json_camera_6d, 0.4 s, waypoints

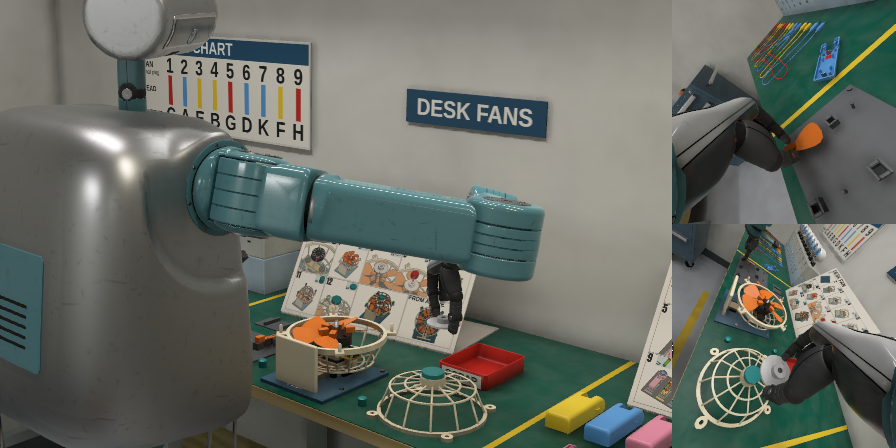R 172 150 1573, -1 97 23, -32 -22 92, 32, tips 16 14 125, 15 76 126, 6 45 63. L -307 198 1929, -1 97 23, 75 16 -64, 6, tips 16 -32 124, 15 -62 125, 7 -44 74. Base. Camera 1478, 1 -97 -23
{"right": {"position": [0.172, 0.150, 1.573], "rotation": [-0.946, 0.064, -0.316, -0.323, -0.221, 0.920], "gripper": 0.032, "thumb": [0.016, 0.014, 0.125], "index": [0.015, 0.076, 0.126], "middle": [0.006, 0.045, 0.063]}, "left": {"position": [-0.307, 0.198, 1.929], "rotation": [0.662, -0.166, 0.731, 0.750, 0.161, -0.642], "gripper": 0.006, "thumb": [0.016, -0.032, 0.124], "index": [0.015, -0.062, 0.125], "middle": [0.007, -0.044, 0.074]}, "base": [0.000, 0.000, 0.000]}

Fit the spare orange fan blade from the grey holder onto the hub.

{"right": {"position": [0.172, 0.150, 1.573], "rotation": [-0.946, 0.064, -0.316, -0.323, -0.221, 0.920], "gripper": 0.016, "thumb": [0.017, 0.025, 0.124], "index": [0.016, 0.065, 0.124], "middle": [0.006, 0.045, 0.062]}, "left": {"position": [-0.307, 0.198, 1.929], "rotation": [0.662, -0.168, 0.730, 0.749, 0.161, -0.643], "gripper": 0.000, "thumb": [0.015, -0.037, 0.124], "index": [0.015, -0.058, 0.125], "middle": [0.006, -0.044, 0.074]}, "base": [0.000, 0.000, 0.000]}
